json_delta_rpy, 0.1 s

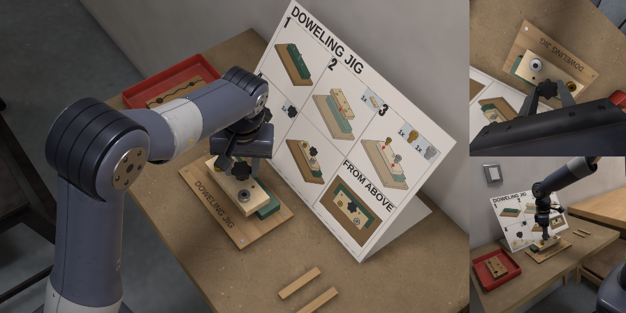R 486 84 80, 1 0 -100, -67 74 0, 39. Base. Camera 29 -389 1055, 39 42 -82, 73 -68 0

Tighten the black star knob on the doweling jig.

{"arm": {"grip": 0.60}}
